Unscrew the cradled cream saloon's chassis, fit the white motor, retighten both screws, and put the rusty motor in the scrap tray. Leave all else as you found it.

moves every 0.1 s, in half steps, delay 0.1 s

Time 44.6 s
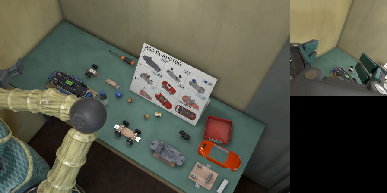C560 R354791465507529596600496494112e457735372

hold
B500500505
B500500518
R499500501 B500500536
B500500550
R496500501 B500500560
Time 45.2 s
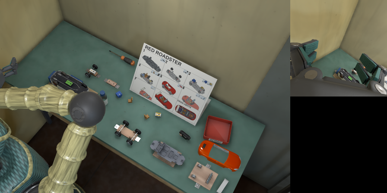C560 R345791465499529596600496502112e455735378

B500500564
B500500564
B500500558
B500500546
R502500499 B500500530
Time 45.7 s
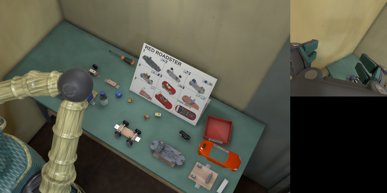C560 R317791460478529593597496524112e444735401

B500500513
R504500500
hold
R500500500
hold
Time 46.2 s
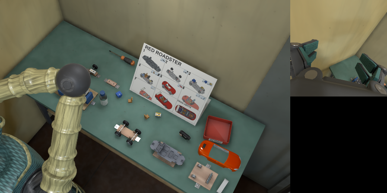C560 R313791459474529592596496528112e441735406

hold
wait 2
R510506507498502501500
R533518525493508499500e516504497
R567534549488518499500e530504493
R599550568482526499500e544510492
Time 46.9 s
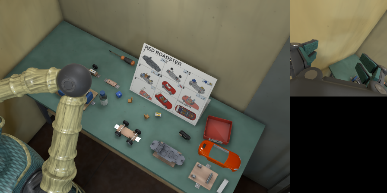C560 R316793461477531592597497525112e443736406

R630566578476532500500e558514488
R657582580470538502500e567516484
R676592574467542504500e573520481
R683598560467544505500e574522479
R678598542467542505500e568522477
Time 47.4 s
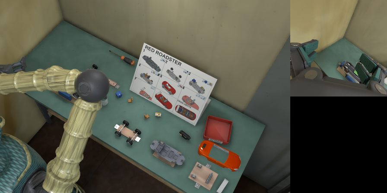C560 R354813481504552585600500495112e460740402

R664594525470540507500e562522477
R637580510475534507500e550520480
R606562502478528505500e538516483
R569540498486518502500e522510490
R531520497492510501500e509504496
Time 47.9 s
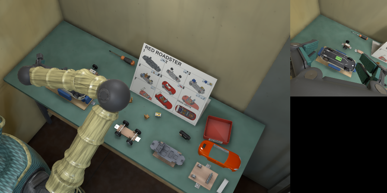C560 R394836487525572565593501463112e476746397

hold
hold
hold
hold
hold
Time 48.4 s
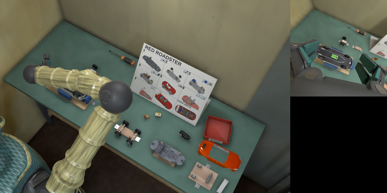C560 R398839487527575561591500459112e477747396

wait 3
R516504511496512502460
R535510524493528505460
R562520543488548512460
R583530555484564518462
R594536561485570520500
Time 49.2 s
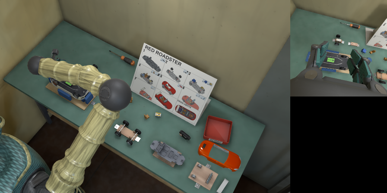C560 R408842494537580546576502435064e477749400

R598538564487572521500
R595538563491568524500
R595542563495564524500e530562535
R595546563498560525500
R593548562500558526500
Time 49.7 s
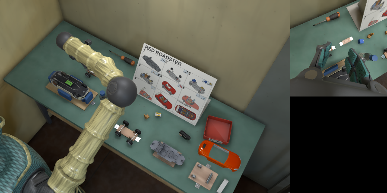C560 R435853511536592512521505402051e481762410

R591550563504554524500
R589554564508550523500
R589556564510548522500
R588556562511546521500
R586558561513542520500
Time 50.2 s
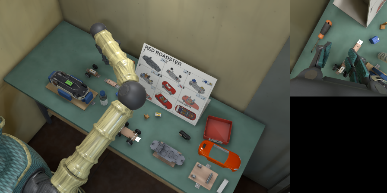C560 R460868529517599502469508405051e490780417

R579556557514536518500
R561544545512526512500
R539528529510516507500
R517510514507508501500
hold
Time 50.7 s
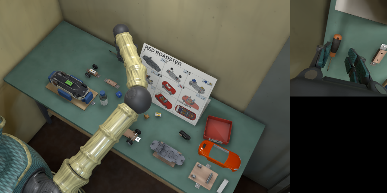C560 R477880540506600508444510418051e496795420

R498498501
hold
R498502501500500500492
R502516505497500503500
R507536510495500504500
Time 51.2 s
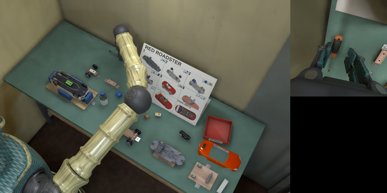C560 R477880541506599509444511418043e496795420

R510556513495502504500
R510562513495502502500
R506550508496500502500
R500532504
R499512498
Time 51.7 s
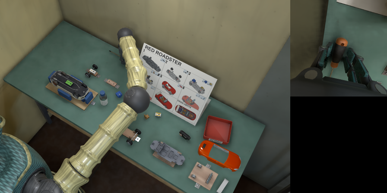C560 R479894544503600504443505418043e494805426

R499504498
R500504500
hold
hold
R500500500
R500498500500500500460
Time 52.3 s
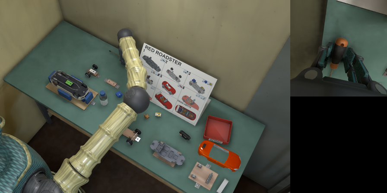C560 R479895543503600504443505418043e494806426

R500498500500500500460
R500498500502500499460
R500498500502500499470
hold
hold
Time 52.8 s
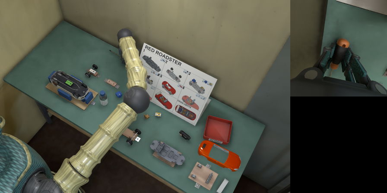C560 R479895543503600505443506418029e494805426

R495480493500498500500
R490456487499494498500
R476426480496486495500
R461406476492476492500e492450486
R443398479493462488500
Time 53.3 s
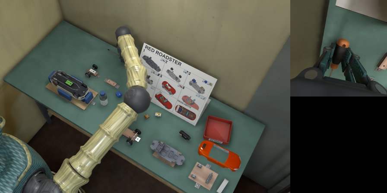C560 R477886541505600504448506415029e494800423

R429402483492450482500
R416414487490440478500
R408422490492432473500
R408442490495426469500
R413460490501422467500
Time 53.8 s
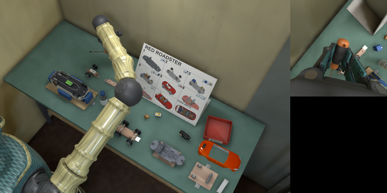C560 R457861537521598503496504400029e485783423

R418478492506420469500
R421490493511422471500
R423498494515422474500
R428500494516426478500
R450508496516446486500
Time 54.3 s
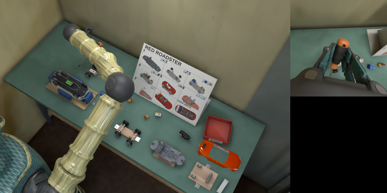C560 R435855535537587533566501425029e478770420

R471516498510468493500
R487514499504486498500
hold
hold
hold
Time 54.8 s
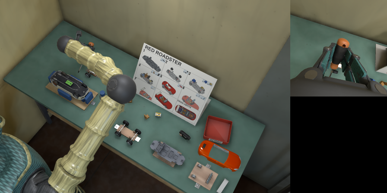C560 R427857534531581550585500447029e480769418

hold
hold
R498512496
R495526493500500500509
R493538488
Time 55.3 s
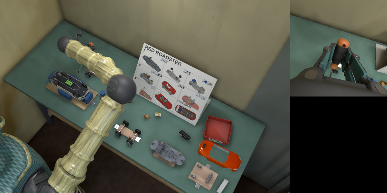C560 R427858534531581549584500446029e480770418

R491540484
R488528481
R488512483
R490498482496500502500
R491490484493500503500
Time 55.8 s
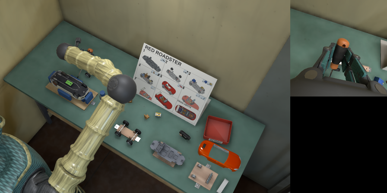C560 R424867530531581550584500447030e480771419

R492484486490500507500
R489482485486500508500
R489480485484500509500
R488482483484500509500
R488480481484500509500
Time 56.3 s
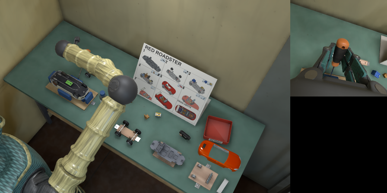C560 R422863526527587542584500446030e481770417

R488480481485500511500
R488482481485500511500
R487482480484500509500
R486482478484500509500
R486482478485500511500
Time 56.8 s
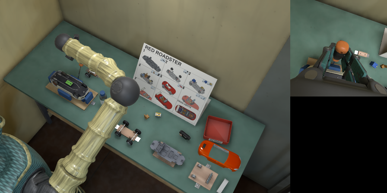C560 R418858521519594530584500446029e484771416

R486486478485500511500
R485488476482500510500
R483490477484500509500
R483490477484500509500
R485492476484500509500
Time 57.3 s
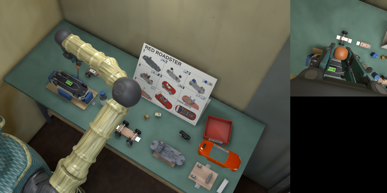C560 R414854514510598516584500446029e485772415

R486492478487498510500
R487494480486500508500
R487496480486500508500
R488498481488500507500
R491498484490500507500
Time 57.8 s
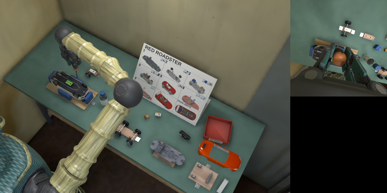C560 R411852508503600504584500446029e486774416

R494498492
hold
hold
R499500498498500501490
hold
